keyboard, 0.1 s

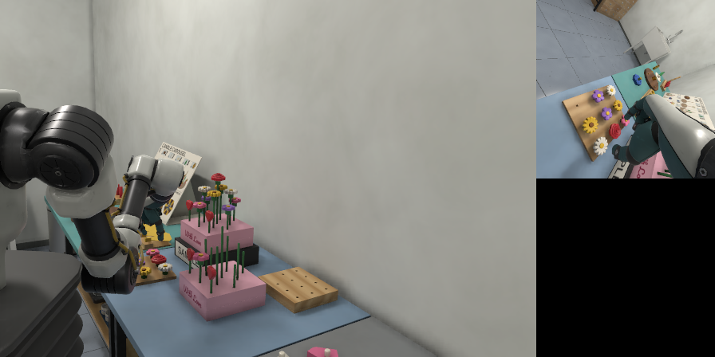R -305 446 1200, 15 97 21, -82 0 58, 33, tips 15 14 124, 15 80 125, 6 43 74, -10 40 66, -22 40 59. Base. Camera 587, 1 22 98, 100 -5 0

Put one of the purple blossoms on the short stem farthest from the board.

> a13 f12 w11 q4 little 1 -1 1
